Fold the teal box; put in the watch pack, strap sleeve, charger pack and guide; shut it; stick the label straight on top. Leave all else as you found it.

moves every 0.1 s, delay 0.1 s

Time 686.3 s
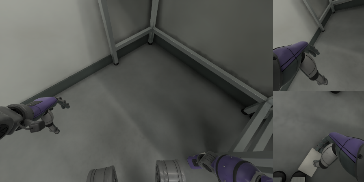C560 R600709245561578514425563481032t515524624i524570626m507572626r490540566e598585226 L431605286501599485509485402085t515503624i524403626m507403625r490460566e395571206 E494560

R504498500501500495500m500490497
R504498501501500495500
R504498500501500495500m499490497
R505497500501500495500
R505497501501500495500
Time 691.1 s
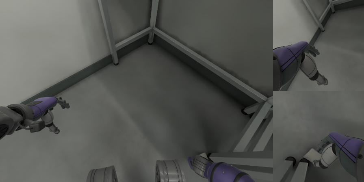C560 R601698245580557519445582485032t515524624i522573626m506569625r490540566e596585215 L431605286501599485509485402085t515503624i524403626m507403625r490460566e395571206 E494560

Ri499504500
Ri499504500m500501501
Ri500504500
Ri500504500
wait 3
R503500500501499499500m500501500
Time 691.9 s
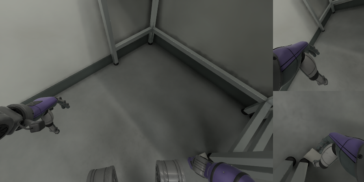C560 R601698245580557519445582485035t515524624i521580626m506569625r490540566e596585215 L431605286501599485509485402085t515503624i524403626m507403625r490460566e395571206 E494560

R503500500502497500500
R503500500503496500500
R502500499503496500500
R502501499503496500500
R502501500503496500500
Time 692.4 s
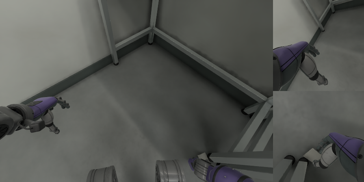C560 R601698244578556527446583485035t515524624i521580626m506568624r490540566e596584213 L431605286501599485509485402085t515503624i524403626m507403625r490460566e395571206 E494560

R502501500503496500500
R502501499503496500500
R502500499502496500500
R502500500502497501500
R502500500503497501500
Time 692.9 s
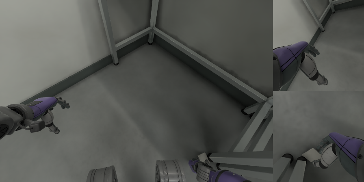C560 R601698244576556534446583485035t515524624i521580626m506568624r490540566e597584212 L431605286501599485509485402085t515503624i524403626m507403625r490460566e395571206 E494560

R502501500503496500500
R502501500
R502500500
hold
hold
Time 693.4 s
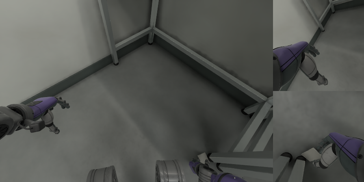C560 R601698244574555539446583485035t515524624i521580626m506568624r490540566e597583210 L431605286501599485509485402085t515503624i524403626m507403625r490460566e395571206 E494560

hold
R502500501502499500500
R502501500503497501500
R503501500503496501500
R503500500503496501500
R503500500503496501500
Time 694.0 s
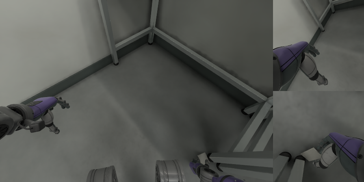C560 R601699244571555543445582485035t515524624i521580626m506568624r490540566e597583209 L431605286501599485509485402085t515503624i524403626m507403625r490460566e395571206 E494560

R502500500503496500500
R502500500503497500500
R503501500503497500500
R503501500503496500500
R503500500503496500500
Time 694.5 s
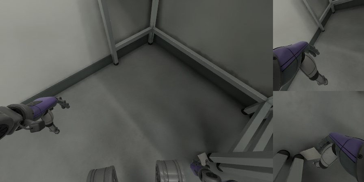C560 R602699244567554551445582486035t515524624i521580626m506568624r490540566e596582206 L431605286501599485509485402085t515503624i524403626m507403625r490460566e395571206 E494560

R502501500503496500500m500501501
R502501500503497500500
R502501500502498500500
hold
hold
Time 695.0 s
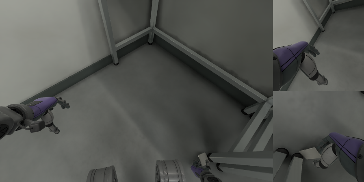C560 R602699244564552557445583486035t515524624i521580626m506567624r490540566e595582204 L431605286501599485509485402085t515503624i524403626m507403625r490460566e395571206 E494560

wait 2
Ri500494500
hold
Ri500494500
Ri500496500
hold
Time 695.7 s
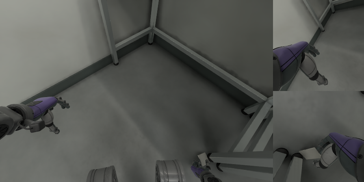C560 R602699244563552557445583486032t515524624i521574626m506567624r490540566e595582204 L431605286501599485509485402085t515503624i524403626m507403625r490460566e395571206 E494560

hold
Ri500499499
Ri500500499
hold
hold
Ri500497500
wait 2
Ri500497500
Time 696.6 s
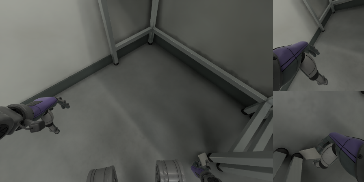C560 R602699244563552557445583486031t515524624i521572625m506567624r490540566e595582204 L431605286501599485509485402085t515503624i524403626m507403625r490460566e395571206 E494560

Ri501497500
hold
hold
Ri500498500
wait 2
Ri499497500m500503499
Rm501503499
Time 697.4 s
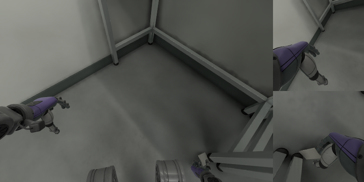C560 R602699244563552557445583486030t515524624i522571626m506566624r490540566e595582204 L431605286501599485509485402085t515503624i524403626m507403625r490460566e395571206 E494560

hold
Rm500504500
Rm500505500
Rm500505501
hold
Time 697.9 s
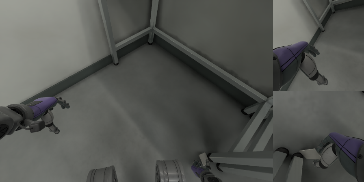C560 R602699244564551557446583486031t515524624i521568626m506572623r490540566e595582204 L431605286501599485509485402085t515503624i524403626m507403625r490460566e395571206 E494560

hold
Rm500501500
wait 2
R501500501
R502501501499501501500
R503502502498502501500
R503502502498503501500
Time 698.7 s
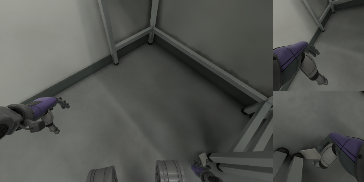C560 R603699245564553556445582486033t515524624i521568626m506575624r490540566e595582205 L431605286501599485509485402085t515503624i524403626m507403625r490460566e395571206 E494560

R504502502497503501500
R504502503496503501500
R504502504496504501500
R503502502496505502500
R503502502496505502500
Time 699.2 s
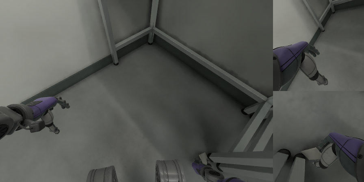C560 R605700246566557549442580485033t515524624i521568626m506575624r490540566e597582209 L431605286501599485509485402085t515503624i524403626m507403625r490460566e395571206 E494560

R503502502496504501500
R503502502496504501500
R502501501496504501500
R502501502496503501500
R502501502497503502500
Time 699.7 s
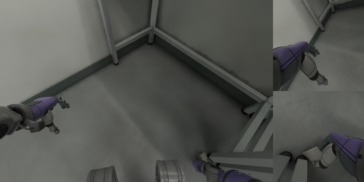C560 R606702246568562539439578483033t515524624i521568626m506575624r490540566e600582215 L431605286501599485509485402085t515503624i524403626m507403625r490460566e395571206 E494560

R502501502497504502500
R502501502496504501500
R502501503496504501500
R502501502497504501500
R502501502497504501500
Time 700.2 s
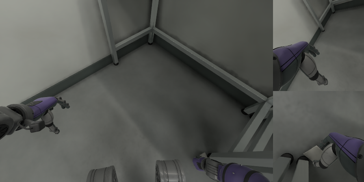C560 R607702247569566531436575483033t515524624i521568626m506575624r490540566e602582220 L431605286501599485509485402085t515503624i524403626m507403625r490460566e395571206 E494560

R502501502496503501500
R502501502496504502500
R502501501496504502500
R502502501496504502500
R502502502496504501500
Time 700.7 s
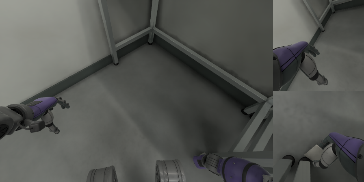C560 R608703247569569522433572482033t515524624i521568626m506575624r490540566e603581225 L431605286501599485509485402085t515503624i524403626m507403625r490460566e395571206 E494560

R502502502496504501500
hold
hold
hold
hold
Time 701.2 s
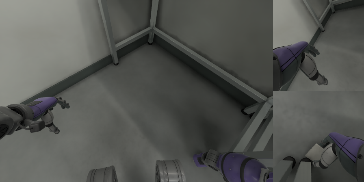C560 R609704247569571516431570482033t515524624i521568626m506575624r490540566e603582228 L431605286501599485509485402085t515503624i524403626m507403625r490460566e395571206 E494560

Rt500502501i503496500m500499502
Rt500504501i503495500m500498502
Rt500504500i502494499m500497501
Rt500505500i500494500m500495500
Rt500505500i500494500m500495500
Rm500495500
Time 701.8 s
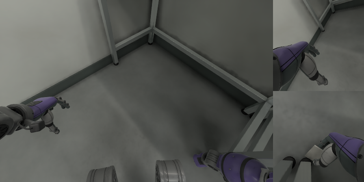C560 R609704247569571516431570482022t515529624i524561626m506571625r490540566e603582228 L431605286501599485509485402085t515503624i524403626m507403625r490460566e395571206 E494560

Rt500504500i500494500m500495500
Rt500505500i500494500m500495500
Rt500505500i500494500m500495500
Rt500505500i500495500m500495500
Rt500505500m500495500
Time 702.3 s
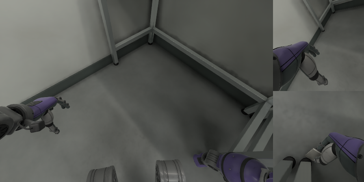C560 R609704247569571516431570482009t515535625i524554626m506564625r490540566e603582228 L431605286501599485509485402085t515503624i524403626m507403625r490460566e395571206 E494560

Rt500501499m500495500
Rt500500499i499498499m500495500
Rm500495500
Rm500495500
Rm500495500
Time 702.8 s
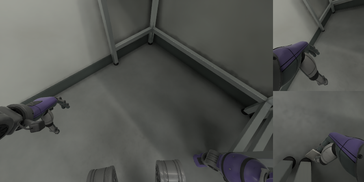C560 R609704247569571516431570482004t515535625i524552626m506556625r490540566e603582228 L431605286501599485509485402085t515503624i524403626m507403625r490460566e395571206 E494560

Rt500504499i499496499m500499499r500500499
Rt501512496i498493497m499497497r500500497
Rt502519494i497490496m499494496
Rt503525490i497487494m499491495r500500497
Rt505531485i496483492m499487493r500500497
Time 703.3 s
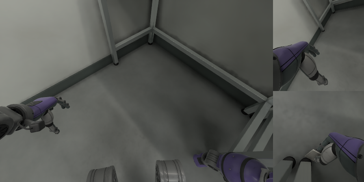C560 R609704247569571516431570482000t515538624i523551626m506553624r490540564e603582228 L431605286501599485509485402085t515503624i524403626m507403625r490460566e395571206 E494560

Rt505531484i495482491m499486492
Rt505532484i494481491r500500497
Rr500500497
hold
Rr500501497
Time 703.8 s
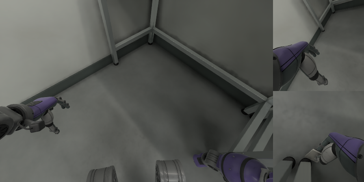C560 R609704247569571516431570482000t515538624i524551626m507552624r490541560e603582228 L431605286501599485509485402085t515503624i524403626m507403625r490460566e395571206 E494560

hold
hold
R497496499r500501499
R494493498
R492492498
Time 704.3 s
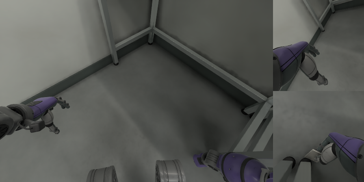C560 R608703247569571516431570482000t515538624i524550626m507552624r490542557e603581228 L431605286501599485509485402085t515503624i524403626m507403625r490460566e395571206 E494560

R492492499
R491491499501500500500
R492491499
R492491498
R492491497500499500500
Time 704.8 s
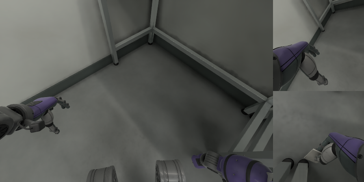C560 R604698247569571516431571483000t515538624i524550626m507552624r490542556e606578226 L431605286501599485509485402085t515503624i524403626m507403625r490460566e395571206 E494560

R491492498
R492493498
R495495499
hold
hold
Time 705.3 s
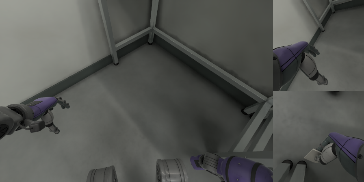C560 R600694246569571517431571482000t515538624i524550625m507552624r490542556e608576224 L431605286501599485509485402085t515503624i524403626m507403625r490460566e395571206 E494560

hold
B500501500
B500505499
B500511498
B500517497
B501521497
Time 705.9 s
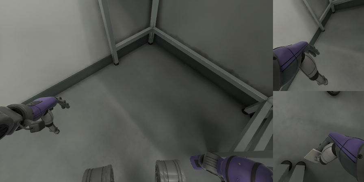C560 R600694246569571517431571482000t515538624i524550625m507552624r490542556e607576224 L431605286501599485509485402085t515503624i524403626m507403625r490460566e394571206 E494560

B501526496
B501530495
B500533495
B501534495
Rt506532484m498486492r500501499 B501536494
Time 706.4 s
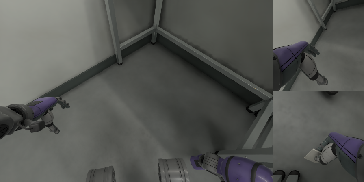C560 R600694246569571517431571482000t515538624i524550625m507552624r490542556e608577224 L431605286501599485509485402085t515503624i524403626m507403625r490460566e396571206 E494560

B501536494
B501536494
B501534495
B501532495
B500529496
